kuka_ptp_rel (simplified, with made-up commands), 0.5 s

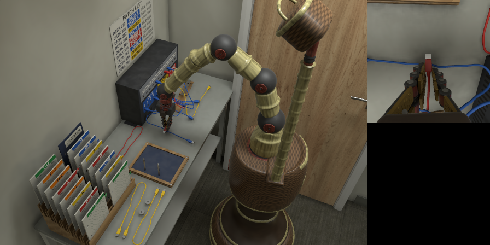R joints 7 18 26 100 -12 33 -77, 573 -94 853, 4 -12 -99, 99 -16 6, 13. Torso joints 167. Camera 166 1292 2308, 15 -69 -71, -98 -22 0

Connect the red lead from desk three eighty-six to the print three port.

PTP_REL {A1 1.21, A2 -6.61, A3 -4.09, A4 1.35, A5 2.19, A6 9.92, A7 0.30}
GRIP(0.0)
